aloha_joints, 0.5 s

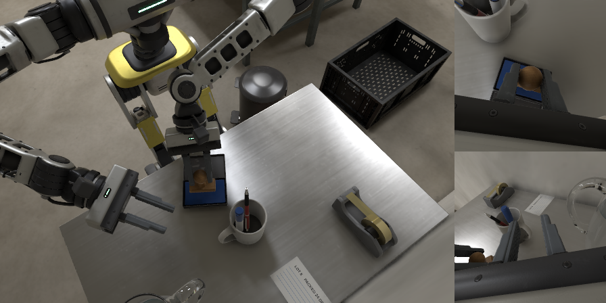R joints -63 110 53 110 127 -6 146, 549 -218 189, 73 61 -31, 64 -77 1, 31. L joints 107 2 -108 96 -112 60 -100, 479 -109 103, 54 -24 -81, -41 -91 1, 30. Torso joints 402. Camera 778 -201 759, -43 24 -87, 54 84 -4
[1.867, 0.043, -1.887, 1.668, -1.947, 1.044, -1.746, 0.27, -1.096, 1.924, 0.930, 1.918, 2.224, -0.100, 2.553, 0.28, 0.402]

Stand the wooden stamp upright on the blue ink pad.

[1.837, 0.038, -1.914, 1.669, -1.991, 1.028, -1.717, 0.00, -1.096, 1.924, 0.931, 1.919, 2.224, -0.100, 2.553, 0.28, 0.402]
